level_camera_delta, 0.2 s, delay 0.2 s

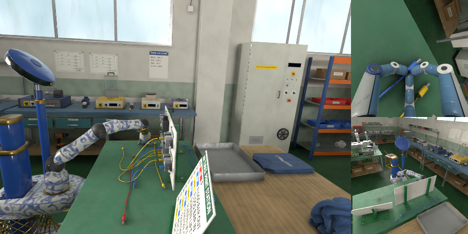R -213 640 1630, -1 82 57, 86 -29 43, 8, tips 0 -12 132, 11 6 130, -10 6 132. Base. Camera 647, 1 24 97, 100 -4 0

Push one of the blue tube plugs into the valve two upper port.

R496481509502503500492t500503499i498499501m503497497 B500500500
